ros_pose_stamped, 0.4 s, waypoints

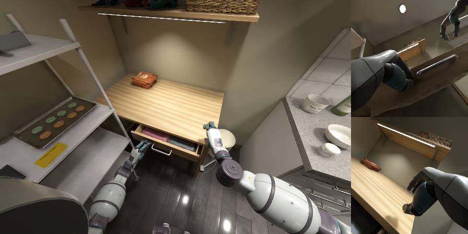R 564 -81 935, 68 18 -71, 69 17 70, 50, tips 21 23 153, 30 93 155, 5 93 155. L 523 296 744, 91 -39 -17, -15 8 -99, 0, tips 21 -49 152, 30 -65 154, 6 -59 151. Base. Head 12 48. Camera 150 16 1506, 66 14 -74, 21 -98 0
right_pose: {position: {x: 0.5636, y: -0.0810, z: 0.9349}, orientation: {x: 0.571, y: 0.728, z: 0.302, w: 0.230}}
right_gripper: {position: 0.0500}
right_thumb: {thumb_x: 0.0215, thumb_y: 0.0229, thumb_z: 0.1529}
right_index: {index_x: 0.0299, index_y: 0.0933, index_z: 0.1547}
right_middle: {middle_x: 0.0055, middle_y: 0.0933, middle_z: 0.1548}
left_pose: {position: {x: 0.5235, y: 0.2962, z: 0.7444}, orientation: {x: -0.417, y: 0.641, z: -0.536, w: 0.358}}
left_gripper: {position: 0.0000}
left_thumb: {thumb_x: 0.0207, thumb_y: -0.0494, thumb_z: 0.1520}
left_index: {index_x: 0.0300, index_y: -0.0648, index_z: 0.1541}
left_middle: {middle_x: 0.0061, middle_y: -0.0593, middle_z: 0.1512}
base: {forward: 0.0000, left: 0.0000, turn_left: 0.000}
head: {pan: 0.209, tilt: 0.837}

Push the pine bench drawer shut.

right_pose: {position: {x: 0.5646, y: -0.0809, z: 0.9343}, orientation: {x: 0.571, y: 0.728, z: 0.302, w: 0.229}}
right_gripper: {position: 0.0498}
right_thumb: {thumb_x: 0.0216, thumb_y: 0.0226, thumb_z: 0.1529}
right_index: {index_x: 0.0299, index_y: 0.0926, index_z: 0.1547}
right_middle: {middle_x: 0.0055, middle_y: 0.0934, middle_z: 0.1548}
left_pose: {position: {x: 0.5647, y: 0.2894, z: 0.7430}, orientation: {x: -0.427, y: 0.637, z: -0.530, w: 0.362}}
left_thumb: {thumb_x: 0.0208, thumb_y: -0.0504, thumb_z: 0.1511}
left_index: {index_x: 0.0299, index_y: -0.0638, index_z: 0.1544}
left_middle: {middle_x: 0.0056, middle_y: -0.0643, middle_z: 0.1537}
